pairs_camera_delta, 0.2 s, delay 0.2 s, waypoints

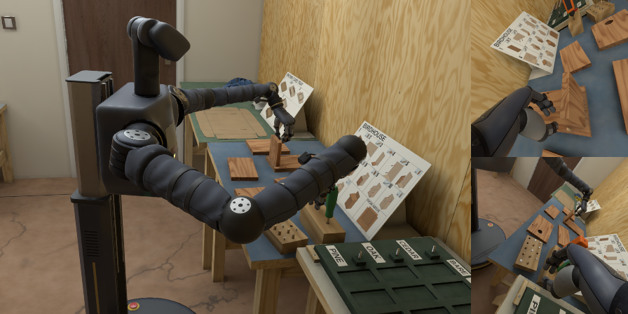R 217 124 1096, -6 92 39, -19 -39 90, 11, tips 15 35 123, 23 61 124, 6 62 124, -10 40 65, -21 39 59. L 205 -80 1801, -6 92 39, -68 -32 66, 17, tips 15 -31 124, 24 -63 125, 6 -63 125, -10 -40 66, -21 -39 59. Base. Camera 723, 6 -92 -39

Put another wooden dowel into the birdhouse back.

R: position x=-31 y=+34 z=+67 rotation rx=-0.7 ry=+13.8 rz=+6.0 grip=+8 thumb thumb_x=-1 thumb_y=-5 thumb_z=+2 index index_x=+0 index_y=+3 index_z=+1 middle middle_x=+0 middle_y=+2 middle_z=+1 ring ring_x=+0 ring_y=+0 ring_z=+0 little little_x=+0 little_y=+0 little_z=+1 | L: position x=+0 y=+0 z=+0 rotation rx=+0.1 ry=-0.5 rz=-0.3 grip=+1 thumb thumb_x=+0 thumb_y=+0 thumb_z=+0 index index_x=+0 index_y=+0 index_z=+0 middle middle_x=+0 middle_y=+1 middle_z=+0 ring ring_x=+0 ring_y=+0 ring_z=-1 little little_x=+0 little_y=+0 little_z=-1 | base forward=+0 left=+0 turn_left=-0.1
